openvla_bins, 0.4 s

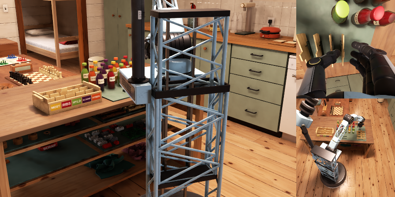R 28 -292 2378, -13 88 46, -64 -43 64, 30, tips 0 -28 176, 30 25 178, 0 26 178, -30 25 178. Base. Camera 1464, 0 -95 -33

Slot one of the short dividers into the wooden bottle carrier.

151 140 156 128 128 128 52 128 128 128 128 128 128 128 128 128 128 128 128 128 128 128
